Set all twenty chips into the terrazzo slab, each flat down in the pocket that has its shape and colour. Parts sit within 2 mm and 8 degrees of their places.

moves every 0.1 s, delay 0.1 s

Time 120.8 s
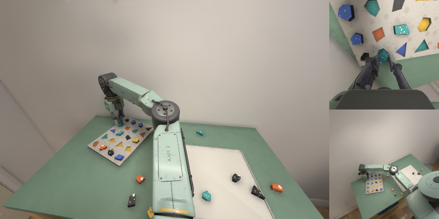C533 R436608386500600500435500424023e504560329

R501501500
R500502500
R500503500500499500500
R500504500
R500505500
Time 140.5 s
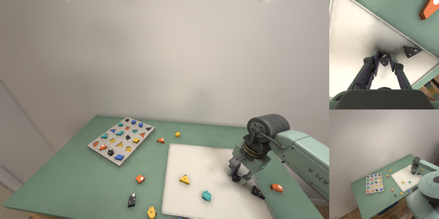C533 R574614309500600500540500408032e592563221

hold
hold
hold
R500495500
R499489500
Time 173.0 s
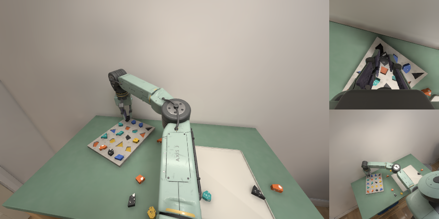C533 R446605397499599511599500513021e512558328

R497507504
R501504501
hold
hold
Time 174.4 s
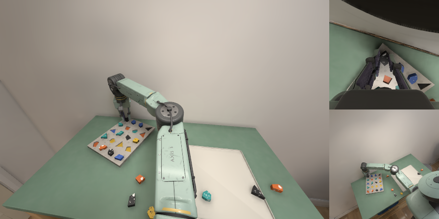C533 R443611399498599512599500516021e508561329

R500500500
R500496500
R500495500
R500495500
hold
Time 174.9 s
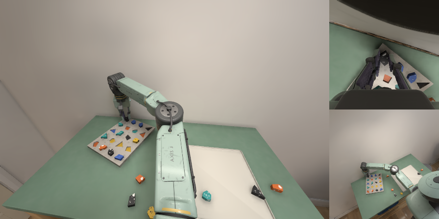C533 R443609399498599512599500516021e508561329

hold
hold
R500501499500501500500
R500502499
R500503500
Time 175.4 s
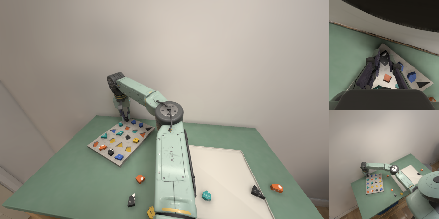C533 R443609399498599512599500515021e508560329

R500504500
R500505500
R500505500
hold
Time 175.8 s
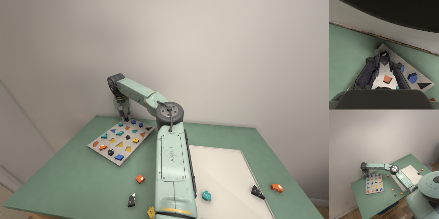C533 R443611399498599512599500515021e508561329

hold
R500500500
R500497500
R500495499
R500495499
hold
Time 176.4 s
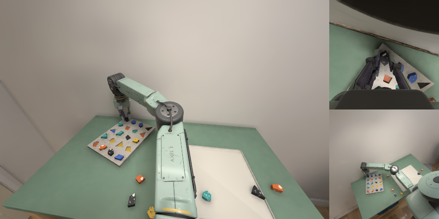C533 R443610399498599512599500515021e508561329

hold
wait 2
R500501501
R500502501
R500503500
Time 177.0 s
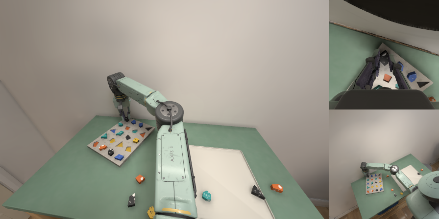C533 R443609399498599512599500515021e508561329

R500503500
R500503500
R500503500
R500502500
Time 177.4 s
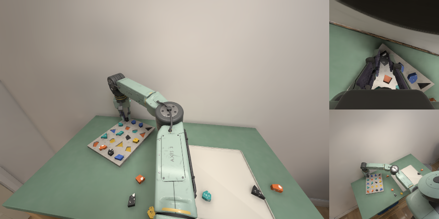C533 R443610399499599512599500515021e508561329

R500502500
R500503500
hold
hold
hold
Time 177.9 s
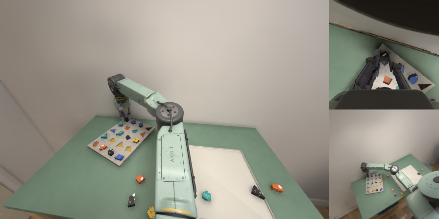C533 R443611399499599512599500515021e508561329

R500500500
hold
R500500501
hold
hold
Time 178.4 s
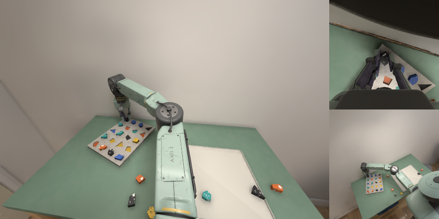C533 R443611400498599512599500515021e508562329

hold
R499500500500500500514
R499500500500500500507
R500500500
hold
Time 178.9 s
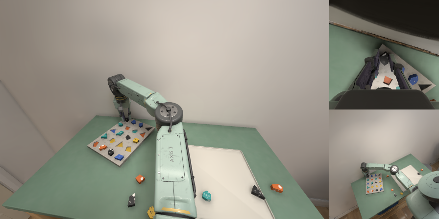C533 R443611400499599512599500515028e507562329

hold
hold
R500491500
R500483500
R500479500
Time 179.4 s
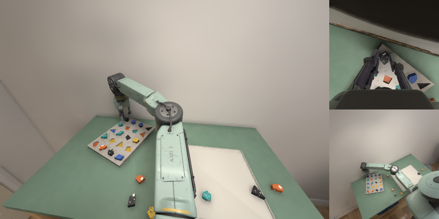C533 R443609400498599512599500515028e507561329

R500481500
R500489500
hold
R500500500
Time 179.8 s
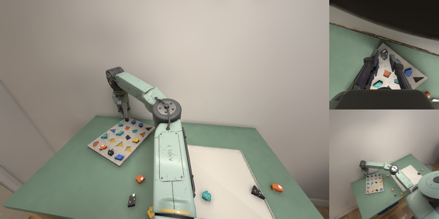C533 R443603400498599512599500515028e506558328

hold
B499501500
B493505500
B481512500
B468521500
B459527500
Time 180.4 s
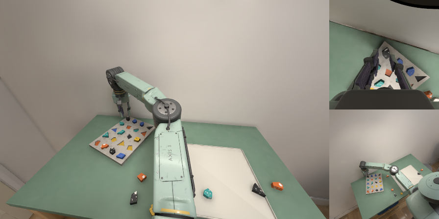C533 R443603399498599512599500515028e505557327

B455531500
B457529500
B462526500
B471519500
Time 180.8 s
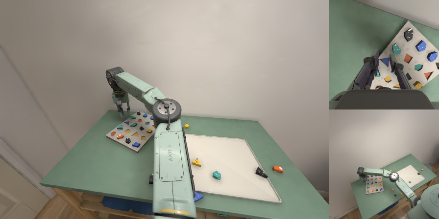C533 R443603400499599512599500515028e506558328

B485510500
hold
hold
hold
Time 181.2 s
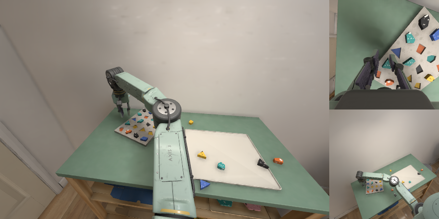C533 R443602400499599512599499515028e506558328

R499499499
hold
hold
hold
hold
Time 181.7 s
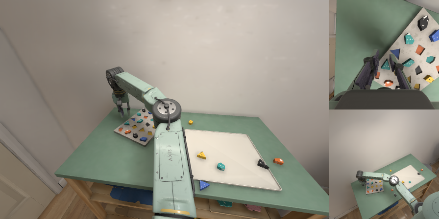C533 R443603400499599512599500515028e506558328

R504500495500501500514
R510500488499502500500
R519500478499505500500
R526501468499506500500
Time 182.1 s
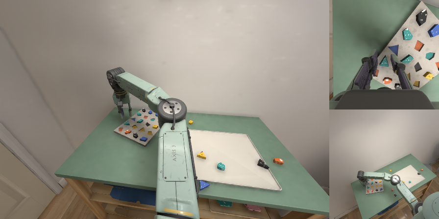C533 R446603396499599512599500513039e510557328

R532501461498507500500
R535501457497508500500
R536501456497508500500
R536502456497507500500
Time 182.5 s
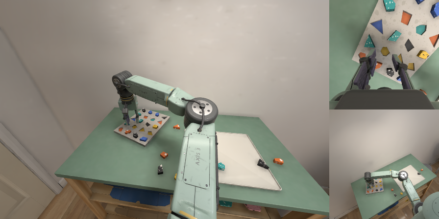C533 R460603379500599510600500502042e531554323

R536502456497507500500
R536501456497508500500
R536501456497508500500
R536501456497507500500
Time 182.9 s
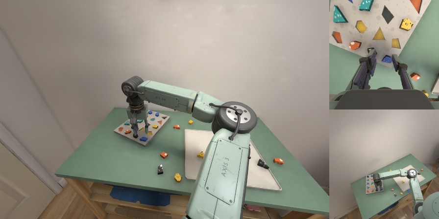C533 R475604360501600508600500491042e552552313

R536501456497507500500
R536501455497508500500
R536501455497508500500
R536501456497508500500
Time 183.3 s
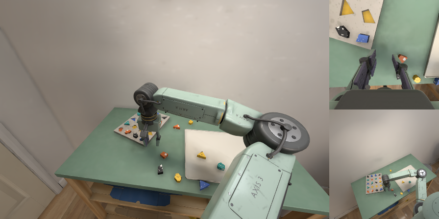C533 R491604340501600506598500480042e569552298

R536501456496508500500
R536502457497507500500
R536503457497507500500
R533505460497508501500
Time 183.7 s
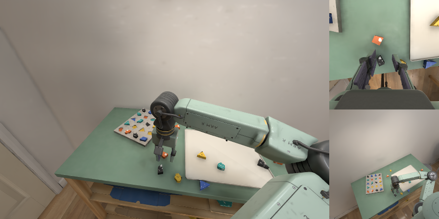C533 R507605321501600503595500469042e583554279

R525508469498506501500
R518510477498504500500
R510508488
R504506496499501500500
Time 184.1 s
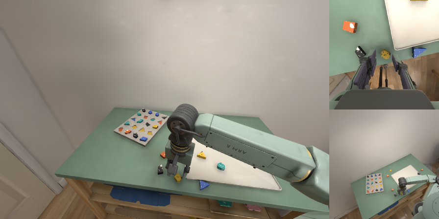C533 R517608309500600501592500461042e591559260

R501503499499501500500
hold
hold
R500505501
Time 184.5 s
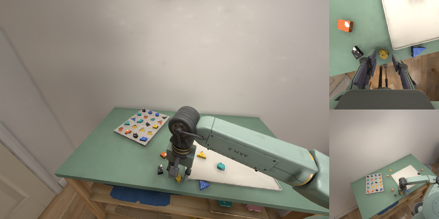C533 R517609308500600500592500461042e592560259

R500510501500499500500
R500511500
R500508500500499500478e501500498
R500505500e501499498
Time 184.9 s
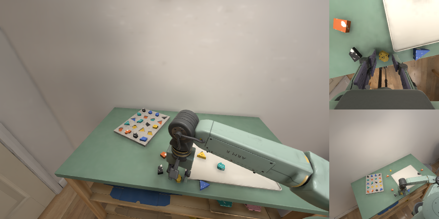C533 R517613308500600500592500462042e592562259

R500503500
hold
hold
R500490500
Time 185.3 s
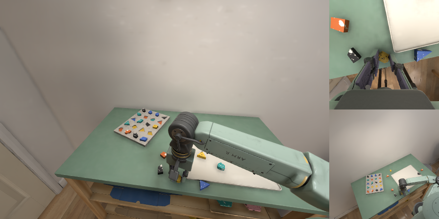C533 R517614309500600500593500462027e592562259

R500480500
R498477503500500500504
R494479508500501500500
R487485517
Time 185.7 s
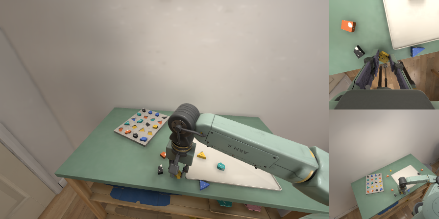C533 R516606309500600500592500462027e591559260

R479491526500501500500
R473496534500502500500
R469499539
R469500540501502500500
